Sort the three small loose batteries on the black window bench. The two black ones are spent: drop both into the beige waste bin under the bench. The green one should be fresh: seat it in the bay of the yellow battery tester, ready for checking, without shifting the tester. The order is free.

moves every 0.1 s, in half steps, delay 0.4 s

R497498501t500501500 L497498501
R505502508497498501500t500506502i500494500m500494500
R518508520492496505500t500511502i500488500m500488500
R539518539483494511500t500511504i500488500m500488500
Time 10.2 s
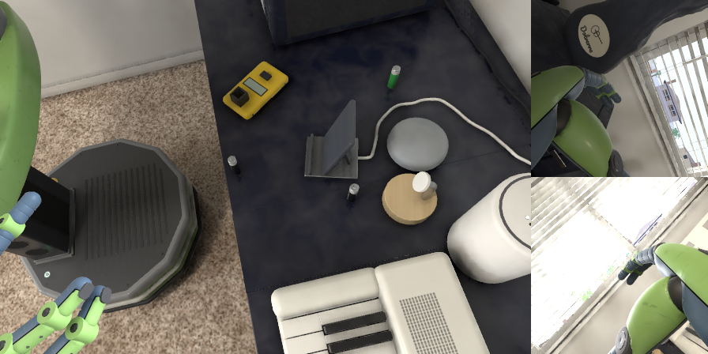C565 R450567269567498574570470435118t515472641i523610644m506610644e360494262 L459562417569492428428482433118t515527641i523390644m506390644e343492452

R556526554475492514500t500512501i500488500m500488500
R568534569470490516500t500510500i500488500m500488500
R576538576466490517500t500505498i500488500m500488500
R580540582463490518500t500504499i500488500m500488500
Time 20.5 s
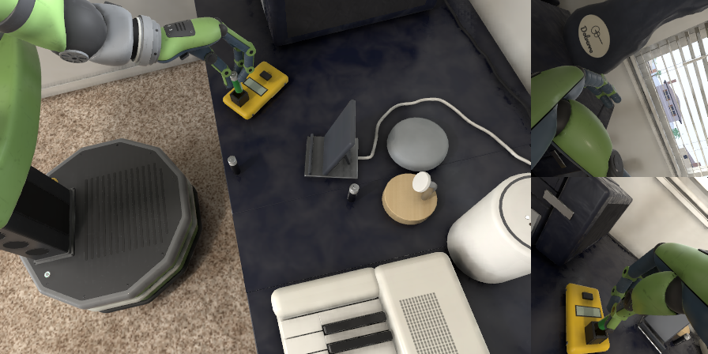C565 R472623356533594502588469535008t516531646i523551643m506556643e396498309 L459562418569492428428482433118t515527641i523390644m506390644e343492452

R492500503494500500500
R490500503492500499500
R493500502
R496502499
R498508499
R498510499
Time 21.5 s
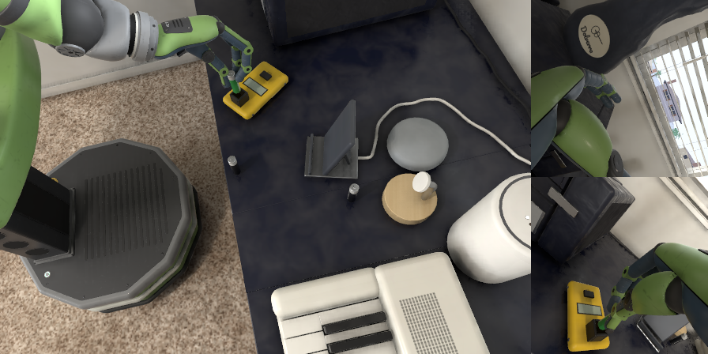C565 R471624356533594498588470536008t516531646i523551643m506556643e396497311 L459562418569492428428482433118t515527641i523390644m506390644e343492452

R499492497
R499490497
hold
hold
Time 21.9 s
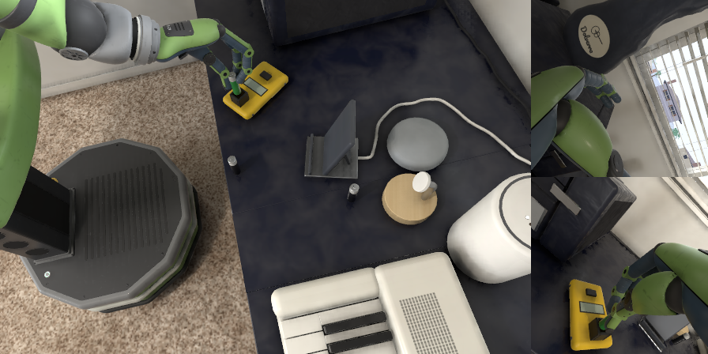C565 R471626356533594498588470536007t516531646i523551643m506556643e397498312 L459562418569492428428482433118t515527641i523390644m506390644e343492452

hold
R498490499
R498486499
R498486499
hold
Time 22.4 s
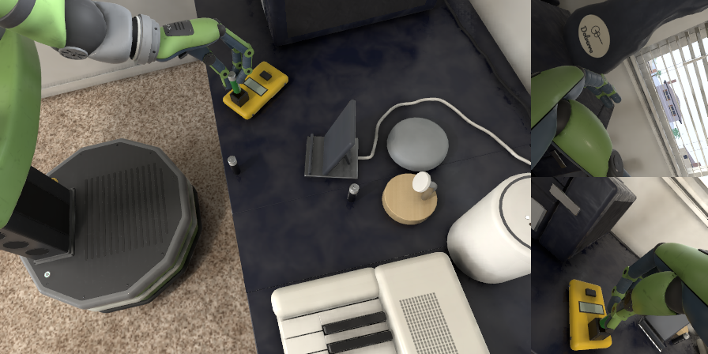C565 R471625356533594498588470536007t515532647i523551643m506556644e396498312 L459562418569492428428482433118t515527641i523390644m506390644e343492452

hold
hold
R496498500498500499500
R490500503492500499500i500499500m500493497
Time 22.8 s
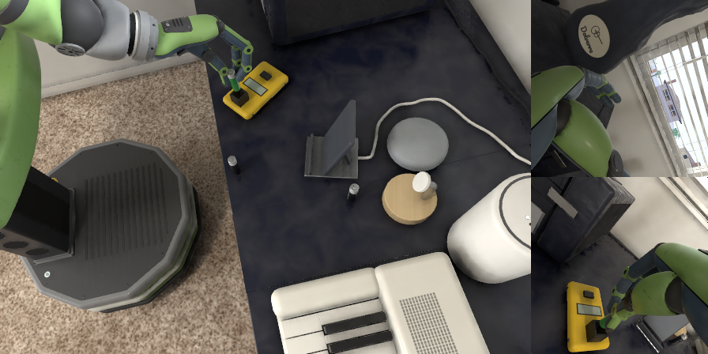C565 R471623356533594498588470536007t515532647i523551643m506556644e395497311 L459562418569492428428482433118t515527641i523390644m506390644e343492452

R490500503490500498500
R493502502
R498504499
R498506499
R498508499
R498510499
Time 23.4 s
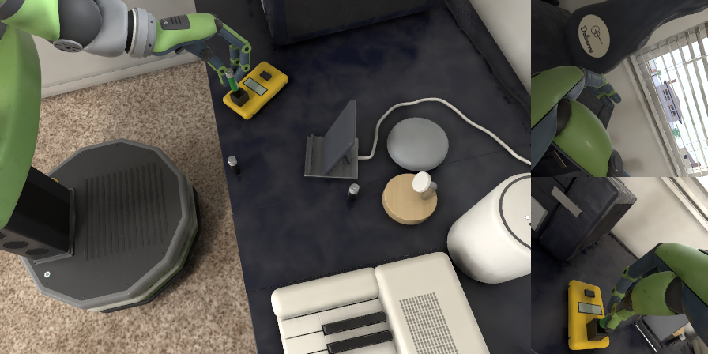C565 R470623356533594495588471537007t516532647i523551643m506556644e394497313 L459562418569492428428482433118t515527641i523390644m506390644e343492452

R499512497
R499512497
R498512499
R498498499
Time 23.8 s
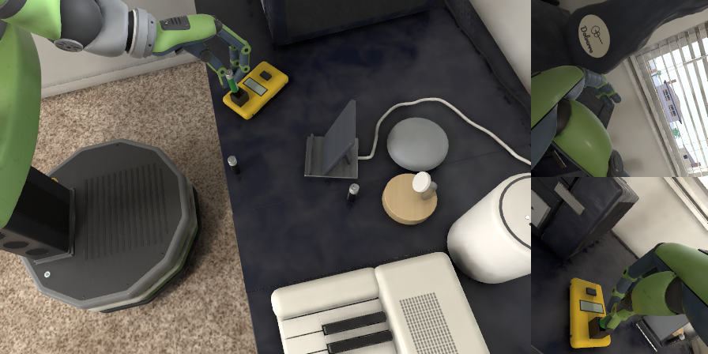C565 R470625356533594494588471537007t516532647i523551643m506556644e395497315 L459562418569492428428482433118t515527641i523390644m506390644e343492452

hold
hold
hold
hold
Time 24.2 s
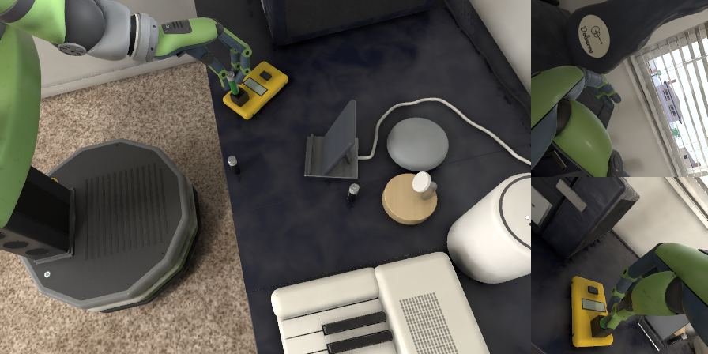C565 R470626357534594494588471537007t515532647i523551643m506556644e396498316 L459562418569492428428482433118t515527641i523390644m506390644e343492452

hold
R496492499
R496488499
R496484499
R499484497
hold
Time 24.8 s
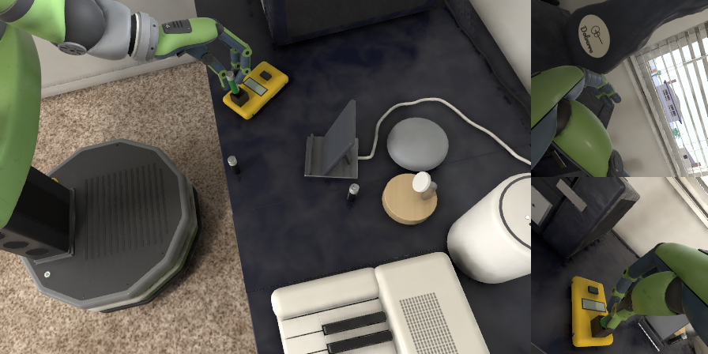C565 R470626357533594494588471537007t515532647i523551643m506556644e396498316 L459562418569492428428482433118t515527641i523390644m506390644e343492452

hold
R498496499
hold
hold
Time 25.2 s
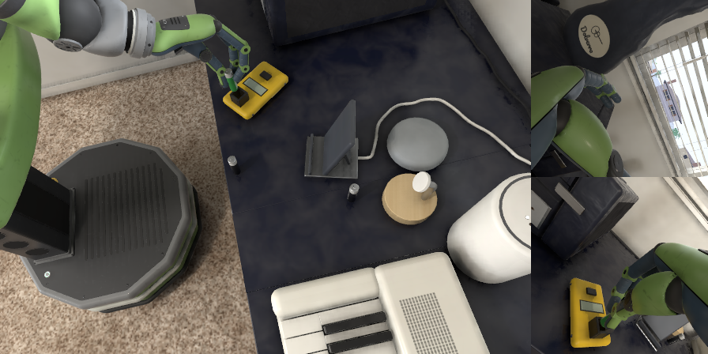C565 R470624356533594494588471537007t515532647i523551643m506556644e394497314 L459562418569492428428482433118t515527641i523390644m506390644e343492452

R501504498
R503508497
R504512495
R504510495
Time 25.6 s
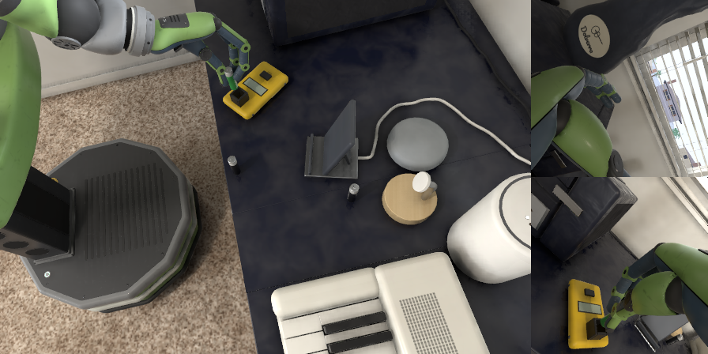C565 R470623356533594494588471537007t515532647i523551643m506556644e394497314 L459562418569492428428482433118t515527641i523390644m506390644e343492452

hold
R501502498
hold
hold
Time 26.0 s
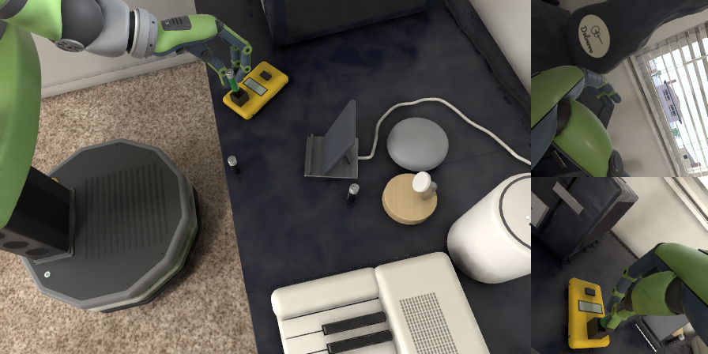C565 R471625356533594494588471537007t515532647i523551643m506556644e395497314 L459562418569492428428482433118t515527641i523390644m506390644e343492452

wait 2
R497500497
R497502497
R497504497
R498504499
R498504499
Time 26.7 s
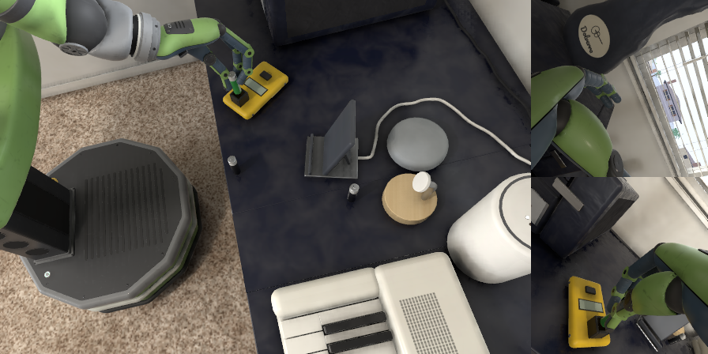C565 R471626356533594494588471537007t515532647i523551643m506556644e396498315 L459562418569492428428482433118t515527641i523390644m506390644e343492452

R498504499
R499506497
R499508497
R498508499
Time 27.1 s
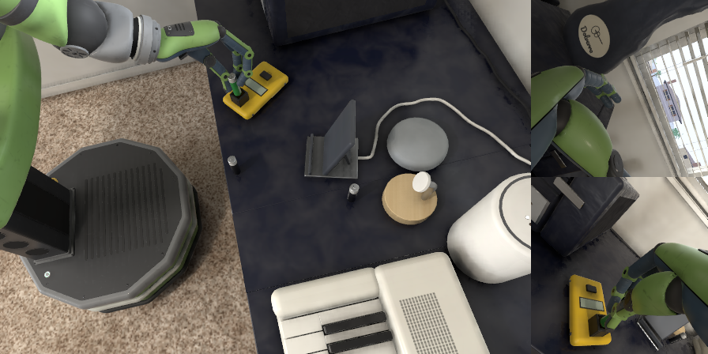C565 R471627356533594494588471537007t515532647i523551643m506556644e396498315 L459562418569492428428482433118t515527641i523390644m506390644e343492452

R498508499
hold
hold
hold
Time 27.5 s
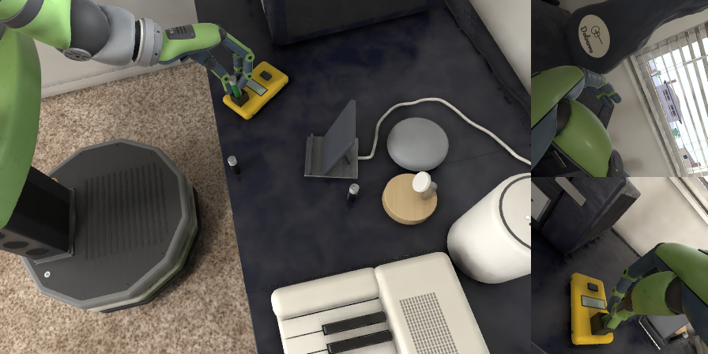C565 R471628355533594494588471537007t515532647i523551643m506556644e398499316 L459562418569492428428482433118t515527641i523390644m506390644e343492452

Rt499505500i500499500m499494497
Rt500502500m500498499
Rt500499500i500501500m500501500
Rt500499500i500502500m501502500
Rt500498500i500503500m500502500
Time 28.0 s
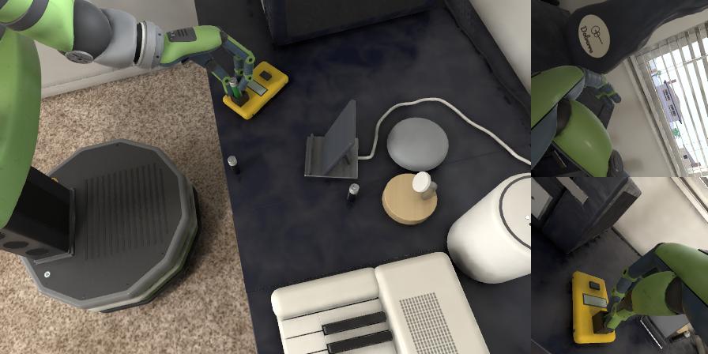C565 R471629355533594494588471537007t515532647i523551643m506556644e399500316 L459562418569492428428482433118t515527641i523390644m506390644e343492452

Rt500497500i500503500m500502500
Rt500493500i500506500m500505500
Rt500491500i500508500m500505500
Rm500502499
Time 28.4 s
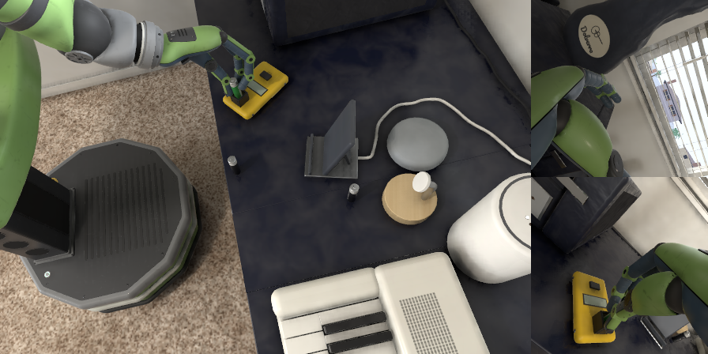C565 R471629355533594494588471537010t515530647i523552643m506558644e399500316 L459562418569492428428482433118t515527641i523390644m506390644e343492452

Rt500495500
hold
hold
hold
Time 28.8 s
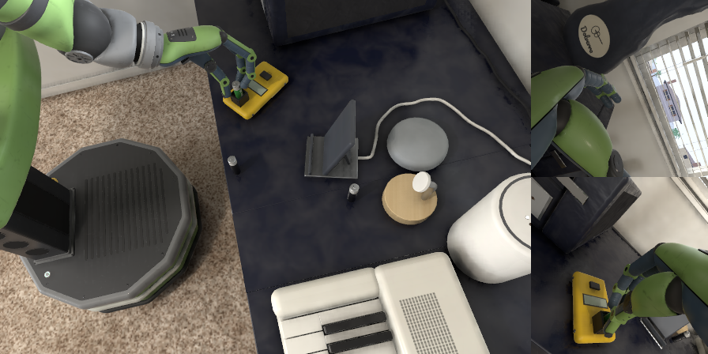C565 R471629355533594494588471537021t515524647i523559643m506562644e398500316 L459562418569492428428482433118t515527641i523390644m506390644e343492452

R496480499t500498500i500502501m500502501
R496462499
R497446492501500498500i500502500m500502500
R503446480503502499500t500497500i500502500m500502500
R515458461504506495500i500502500m500502500
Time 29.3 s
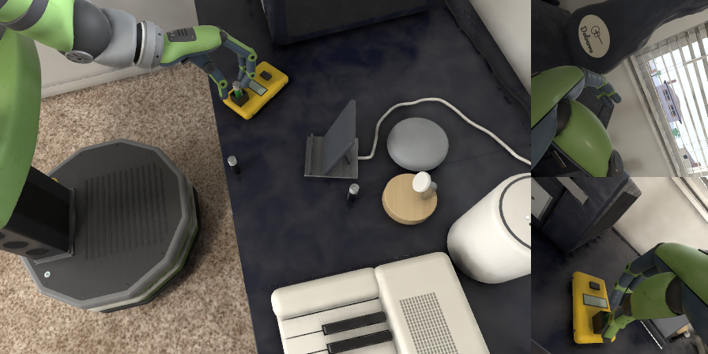C565 R471629355533594494588471537028t515519647i523562643m506562643e398500316 L459562418569492428428482433118t515527641i523390644m506390644e343492452

R528474440507512494500i500502500
R541486417508516490500
R549490401511518487500
R554492392512518485500
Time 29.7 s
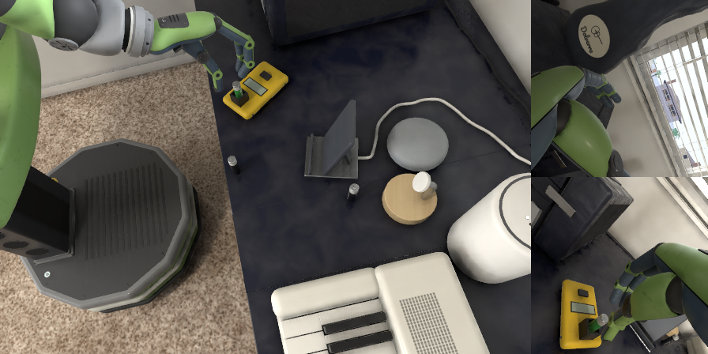C565 R471620354534594494588470536034t515516647i523565644m506565644e393496312 L459562418569492428428482433118t515527641i523390644m506390644e343492452

R557494391512520485500
R563494393514520486500
R568498397515522489500
R575502400517522489500
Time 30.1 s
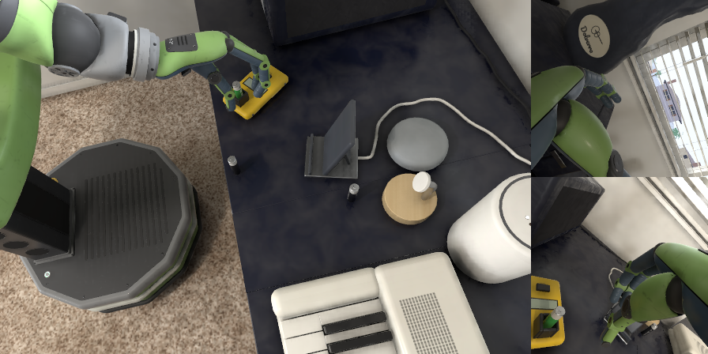C565 R479617339540592496589463526036t515515647i523566644m506566644e393495303 L459562418569492428428482433118t515527641i523390644m506390644e343492452

R580506409518522492500
R583510423521522495500
R581512439522520500500
R570514458519516501500
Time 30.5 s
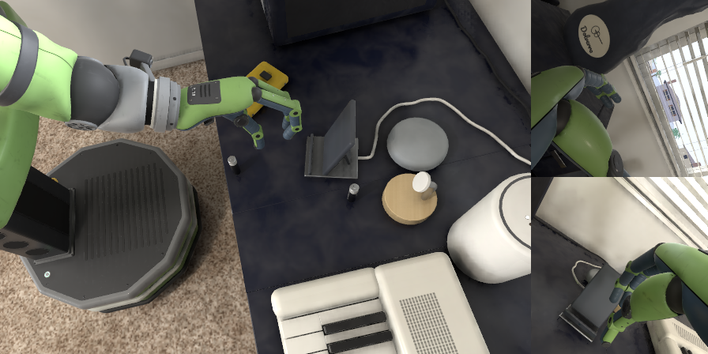C565 R491617319546589498588454511036t515515647i523566644m506566644e397498294 L459562418569492428428482433118t515527641i523390644m506390644e343492452

R554512472515512501500
R529506486
R511500494504504500500
hold
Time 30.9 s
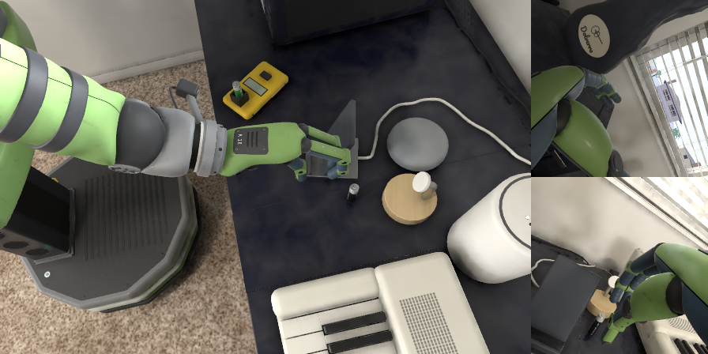C565 R506619306548588503588452493036t515515647i523566644m506566644e405503290 L459562417569492428428482433118t515527641i523390644m506390644e343492452

hold
hold
hold
hold
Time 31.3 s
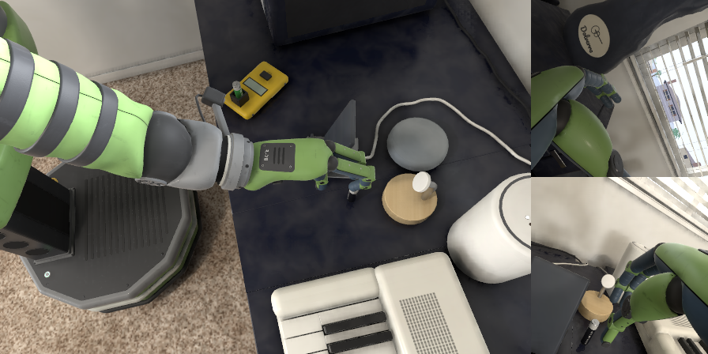C565 R512620303548588506587453487036t515515647i523566644m506566644e409507289 L459562417569492428428482433118t515527641i523390644m506390644e342492452

R497498501
hold
R499498502
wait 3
R506512502
R515528506
R524544509500498500500
R526548510
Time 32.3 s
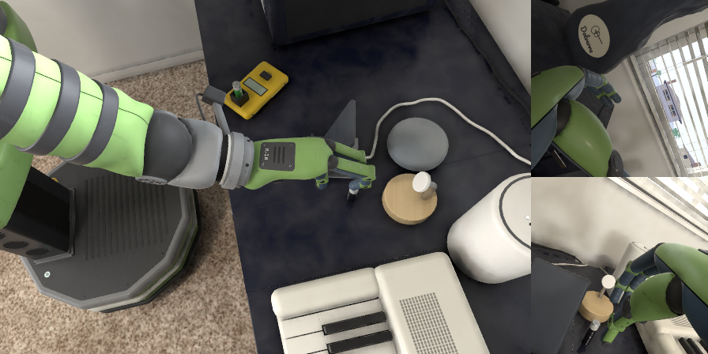C565 R512620304548588506587453486036t515515647i523566644m506566644e409507289 L459562417569492428428482433118t515527641i523390644m506390644e342492452

R522544509
R515538506
R507534503
R504530501
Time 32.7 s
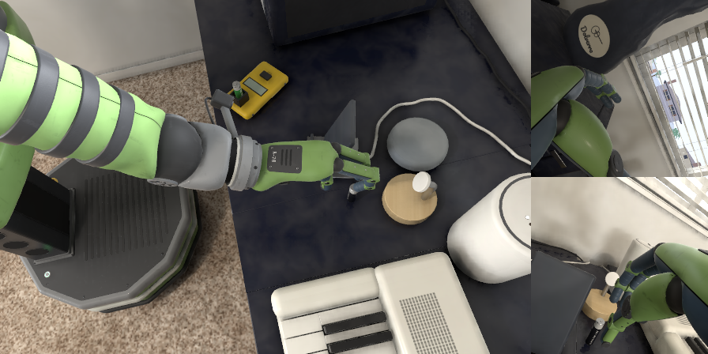C565 R514625305548588506587453487036t515515647i523566644m506566644e413510291 L459562417569492428428482433118t515527641i523390644m506390644e342492452

R502520501
hold
hold
Rt500502500i500497500m500497500
